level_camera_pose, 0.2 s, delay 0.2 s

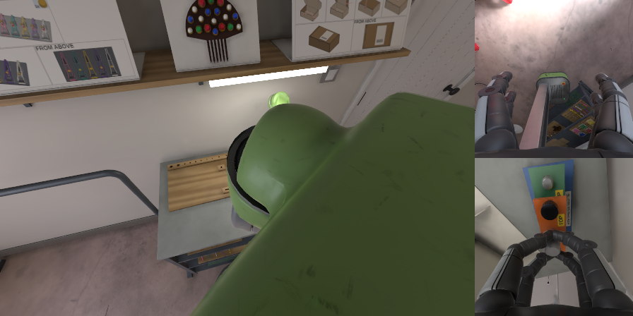R 253 691 656, 28 96 -7, 21 1 98, 0, tips 19 -6 146, 18 3 146, -18 6 147, -18 -4 147. L -299 606 -563, 1 100 0, -82 0 58, 126, tips 18 74 147, 18 -74 147, -18 -74 147, -18 74 147. Base. Head -60 52. Camera 1666, 0 78 62, 100 0 0
R563673414528596493521501598000t500500500i500500500m500500500r500500500 L425652109501600500418500558126t500500500i500500500m500500500r500500500 B500500500 E500500

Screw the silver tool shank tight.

R563673414526596486547500589000t500524485i500465475m500464474r500536473 E499500
